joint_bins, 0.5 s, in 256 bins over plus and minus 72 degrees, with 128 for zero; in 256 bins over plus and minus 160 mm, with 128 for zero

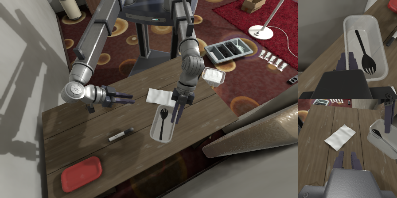R joints -13 207 224 43 -109 -111, 746 154 159, -47 55 -68, 75 66 2, 18. L joints 19 112 107 16 -58 -21, 772 365 127, 58 -5 -82, 3 -100 8, 7. Torso joints 557. Camera 1003 370 696, -45 -22 -86, -33 94 -7

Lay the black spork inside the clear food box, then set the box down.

128 127 127 126 129 128 58 128 129 129 127 126 129 21 88
